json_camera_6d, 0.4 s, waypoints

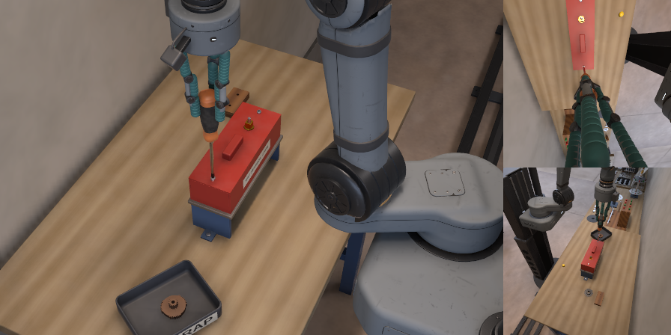R -67 -99 1094, -1 67 74, 96 -19 18, 31. Base. Camera 1059, 0 -67 -74
{"arm": {"position": [-0.067, -0.099, 1.094], "rotation": [-0.267, -0.716, 0.645, 0.964, -0.194, 0.183], "gripper": 0.031}, "base": [0.000, 0.000, 0.000]}

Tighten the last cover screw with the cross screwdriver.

{"arm": {"position": [-0.068, -0.098, 1.094], "rotation": [0.409, -0.674, 0.615, 0.913, 0.306, -0.271], "gripper": 0.020}, "base": [0.000, 0.000, 0.000]}
